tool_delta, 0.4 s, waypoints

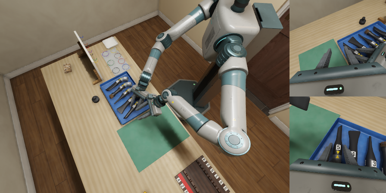R -93 969 368, -35 76 -54, -80 6 60, 47. L -48 832 267, -67 72 -16, -22 1 98, 54. Camera 995, -1 90 43, 100 1 0

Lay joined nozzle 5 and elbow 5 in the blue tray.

R544496421 L500500500
